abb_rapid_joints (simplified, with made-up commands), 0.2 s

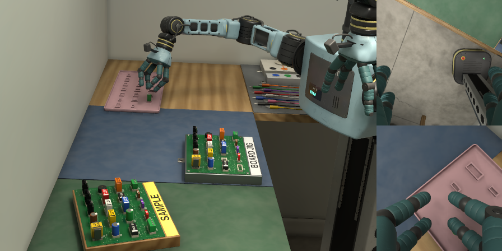R joints 104 96 -97 97 -78 69 -114, 474 -490 80, 46 21 -86, 39 -92 -1, 20, tips 19 -18 131, 19 18 131, -19 18 131, -19 -18 131. L joints 169 47 -146 72 -51 115 -81, 402 402 355, 0 0 -100, 0 -100 0, 112, tips 19 66 131, 19 -66 131, -19 -66 131, -19 66 131. Torso joints 632. Base. Camera 1200 1217 755, -42 -81 -40, -90 44 5
T_ROB_R: MoveAbsJ [103.8,96.4,-97.1,97.1,-78.3,68.8,-113.5], v10, fine, tool0;
T_ROB_R: g_MoveTo 19.9;
T_ROB_R: Set_thumb [18.7,-17.6,131.2];
T_ROB_R: Set_index [18.6,18.5,131.1];
T_ROB_R: Set_middle [-18.6,18.3,130.9];
T_ROB_R: Set_ring [-18.6,-17.9,130.9];
T_ROB_L: MoveAbsJ [168.6,46.5,-146.3,72.5,-50.6,115.0,-80.7], v10, fine, tool0;
T_ROB_L: g_MoveTo 111.7;
T_ROB_L: Set_thumb [18.6,66.1,131.1];
T_ROB_L: Set_index [18.6,-66.1,131.0];
T_ROB_L: Set_middle [-18.6,-66.1,131.0];
T_ROB_L: Set_ring [-18.6,66.1,131.0];
Set_torso [631.7];
Set_base [0.0,0.0,0.0];

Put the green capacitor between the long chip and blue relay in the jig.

T_ROB_R: MoveAbsJ [104.9,97.7,-100.2,94.4,-79.9,66.5,-113.0], v150, fine, tool0;
T_ROB_R: g_MoveTo 20.2;
T_ROB_R: Set_thumb [18.8,-18.4,131.3];
T_ROB_R: Set_index [18.6,18.7,131.3];
T_ROB_R: Set_middle [-18.6,18.1,131.1];
T_ROB_R: Set_ring [-18.6,-17.6,131.3];
T_ROB_L: MoveAbsJ [168.6,46.4,-146.3,72.2,-50.6,115.1,-80.9], v10, fine, tool0;
Set_torso [630.9];
Set_base [-0.1,0.0,0.0];
